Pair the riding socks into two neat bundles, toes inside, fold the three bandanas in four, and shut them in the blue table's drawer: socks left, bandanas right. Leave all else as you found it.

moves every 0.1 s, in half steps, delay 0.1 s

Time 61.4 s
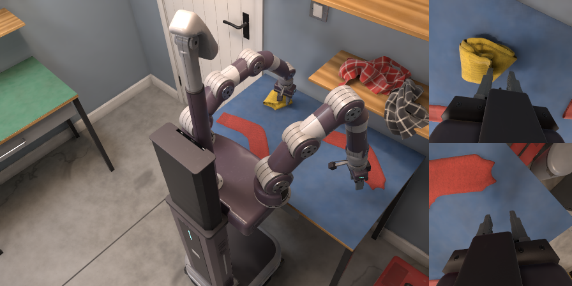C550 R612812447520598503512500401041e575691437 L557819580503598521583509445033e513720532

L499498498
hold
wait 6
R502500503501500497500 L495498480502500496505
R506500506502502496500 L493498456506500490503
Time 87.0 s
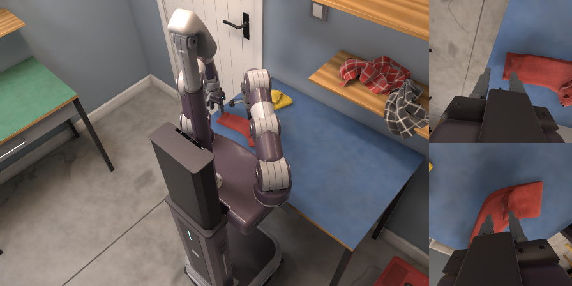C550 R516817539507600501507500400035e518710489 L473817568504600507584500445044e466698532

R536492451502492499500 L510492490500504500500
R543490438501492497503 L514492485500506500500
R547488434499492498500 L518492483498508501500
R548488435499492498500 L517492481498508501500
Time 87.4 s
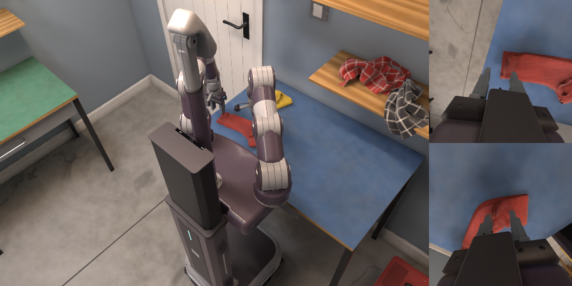C550 R524816529508600502513501401038e523702484 L475816566504600507581500442044e468697531

R548490435499492498500 L519492480500506500500
R548488435498492497500 L521492476500506500500
R548486435498492497500 L522494474498508501500
R548488435501490497505 L523496475498508501500
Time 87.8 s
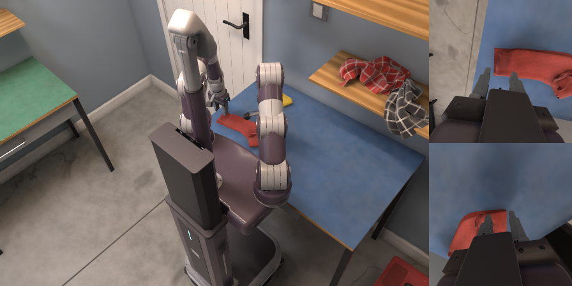C550 R535813515509600502519500402038e529695478 L479815562504600506578501438044e470695528

R550488434500490496500 L525496472500514500500
R551486436500488496500 L528498468501520502500
R549484437501488495497 L530498464504524502500
R552484438501488495500 L534498459504524502500
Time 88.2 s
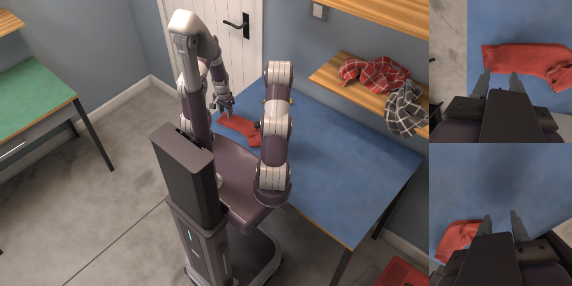C550 R546811502511599504527501404043e536689471 L485815556503600506570502429044e474694525

R552482438501488495507 L538496455502526503500
R550482439499488494500 L541498451502526503500
R550482439499486494500 L541500446502526503500
R550482439501486495500 L541498446504526502500
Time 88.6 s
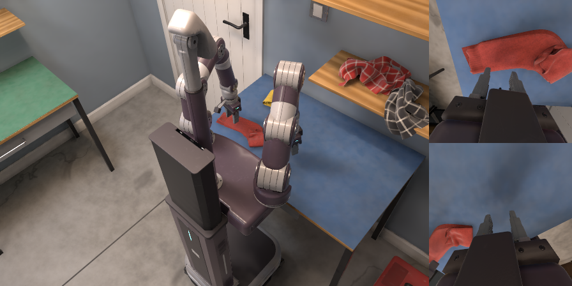C550 R557807489513599506537501407040e542684462 L494815547501600508555506417044e480693518

R550482439501488495500 L541498446504526502500
R552482438500488493500 L542498448502526503500
R553482439500488493500 L537500453502524503500
R551482440500486493500 L534500455501524502500
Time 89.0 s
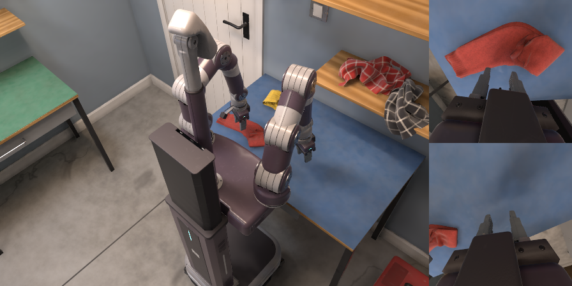C550 R568804475516598510546501411040e547681450 L503814536500599511538510408044e484693509

R551482440501486495500 L532500459501520502500
R552482442503484494500 L526504462502516503500
R554482441502484492500 L526506464504514502500
R554480441502484492500 L523508464503514501500
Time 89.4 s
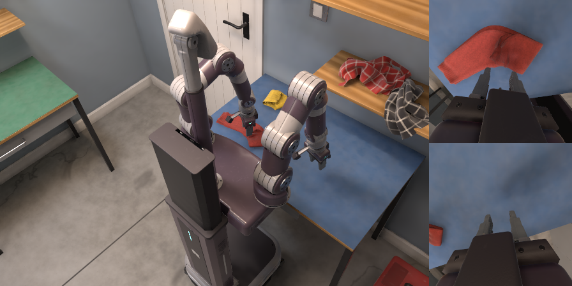C550 R579800463518597514556502417040e550679438 L510815527499599513524513404044e487695503

R554480441503484494500 L521512465503514501500
R553482444503484494500 L520514467504514502500
R551484448502486492500 L518512471502512503500
R544484452500488493500e506498466 L516510475501510502500
